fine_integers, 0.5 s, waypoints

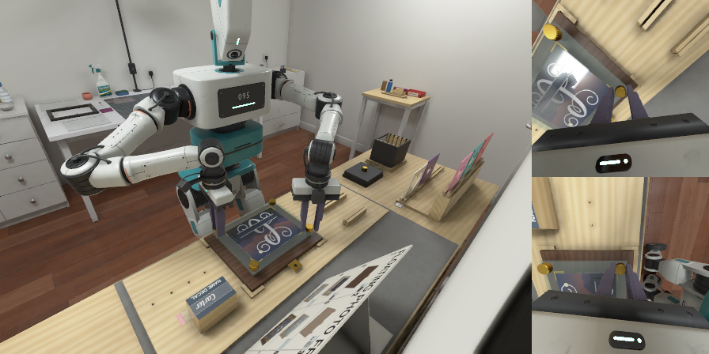R 347 -262 66, 0 0 -100, -99 16 0, 24. L 523 -44 68, 0 0 -100, 64 77 0, 30. Base. Camera 864 -563 626, -61 58 -53, 68 74 3
34699,-26159,6580,-20321,23952,-6,2358,52260,-4358,6766,-10680,-29516,-54,2997,0,0,0

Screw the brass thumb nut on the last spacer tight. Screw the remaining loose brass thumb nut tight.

34684,-26149,6486,-29796,9951,-9,3358,52241,-4361,6769,5942,-30831,-100,3377,0,-5,-3
